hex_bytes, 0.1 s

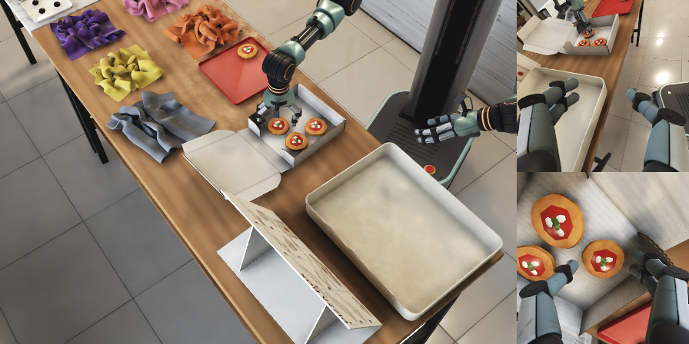R 27 1298 1073, 0 100 0, -100 0 7, 74, tips 0 -45 146, 12 47 147, -12 47 147. L 426 1179 942, -74 60 31, 56 29 78, 69, tips 0 44 146, 12 -42 146, -12 -43 147. Base. Camera 2133, -2 82 56, 100 3 0

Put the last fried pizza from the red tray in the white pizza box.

79D8257627FD7FE7F16CB80080080080080080080080080080080080080080080071C800800800800800800800800800800800800
